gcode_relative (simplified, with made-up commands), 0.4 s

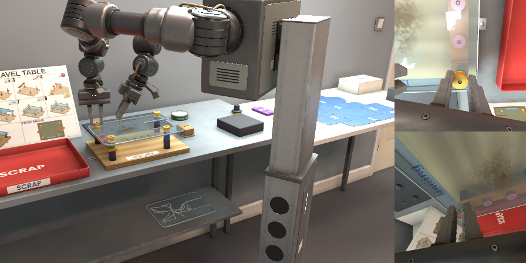R 525 88 977, 39 32 -86, -71 70 -6, 13. L 581 149 956, -1 0 -100, 71 70 -1, 23. Base. Camera -404 1159 1453, 45 -82 -36, -87 -49 2

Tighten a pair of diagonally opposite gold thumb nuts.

T1 G91 G1 X-41.7 Y-8.5 Z16.6 A-6.2 B7.5 C-0.4 S34.9
T2 G91 G1 X0.0 Y0.0 Z0.0 A0.0 B0.0 C0.0 S17.5
